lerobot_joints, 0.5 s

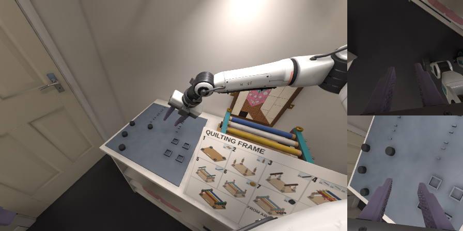R joints 111 44 -119 106 -91 44 92, 553 -137 181, 40 32 -86, -40 -79 -47, 50. L joints 143 85 -134 129 99 -94 -142, 319 360 203, 0 0 -100, -8 -100 0, 37. Torso joints 405. Base. Head -17 40. Camera 151 -25 564, 73 -23 -64, -30 -96 0
{"right_j1.pos": 111.5, "right_j2.pos": 44.4, "right_j3.pos": -118.9, "right_j4.pos": 105.7, "right_j5.pos": -91.0, "right_j6.pos": 44.5, "right_j7.pos": 92.2, "right_grip.pos": 39, "left_j1.pos": 143.1, "left_j2.pos": 85.0, "left_j3.pos": -133.9, "left_j4.pos": 129.0, "left_j5.pos": 98.9, "left_j6.pos": -94.3, "left_j7.pos": -141.6, "left_grip.pos": 29, "t1.pos": 405.3, "forward.pos": 0.0, "left.pos": 0.0, "turn_left.pos": 0.0, "pan.pos": -17.2, "tilt.pos": 40.1}

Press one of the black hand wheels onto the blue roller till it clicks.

{"right_j1.pos": 108.8, "right_j2.pos": 31.8, "right_j3.pos": -118.5, "right_j4.pos": 102.8, "right_j5.pos": -101.7, "right_j6.pos": 39.3, "right_j7.pos": 88.4, "right_grip.pos": 39, "left_j1.pos": 143.2, "left_j2.pos": 85.0, "left_j3.pos": -133.9, "left_j4.pos": 129.0, "left_j5.pos": 99.0, "left_j6.pos": -94.4, "left_j7.pos": -141.6, "left_grip.pos": 29, "t1.pos": 404.8, "forward.pos": 0.0, "left.pos": 0.0, "turn_left.pos": 0.0, "pan.pos": -17.2, "tilt.pos": 40.1}
